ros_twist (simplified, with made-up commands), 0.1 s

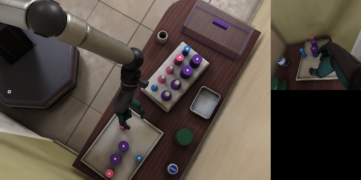R 694 172 105, 74 -6 -67, -8 -100 0, 31, tips 15 15 124, 15 78 125, 6 44 74, -10 40 66, -22 39 60. Base. Camera 785 86 1463, -13 12 -98, 67 75 0

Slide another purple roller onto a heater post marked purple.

twist: {linear: {x: 0.051, y: -0.197, z: -0.033}, angular: {x: 0.01, y: 0.09, z: -0.49}}
gripper: {position: 0.031}
thumb: {thumb_x: 0.000, thumb_y: 0.000, thumb_z: 0.000}
index: {index_x: 0.000, index_y: 0.000, index_z: 0.000}
middle: {middle_x: 0.000, middle_y: 0.000, middle_z: 0.000}
ring: {ring_x: 0.000, ring_y: 0.000, ring_z: 0.000}
little: {little_x: 0.000, little_y: 0.000, little_z: 0.000}
cmd_vel: {linear: {x: 0.000, y: 0.000}, angular: {z: 0.00}}
